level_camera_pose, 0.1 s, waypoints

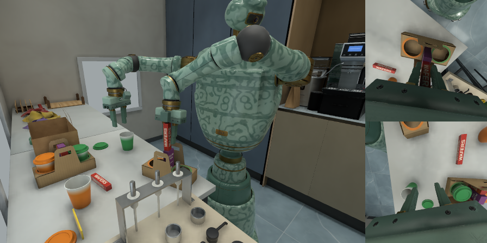R -275 264 769, 0 100 1, -50 1 -87, 43. L -49 292 649, -6 99 -13, 87 -1 -49, 26. Base. Camera 456, 0 32 95, 100 -1 0
R431566442500600501450501413043 L488573412494599487587499451026 B500500500

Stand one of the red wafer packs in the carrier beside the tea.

L488573412494599487587499451041 B500501500
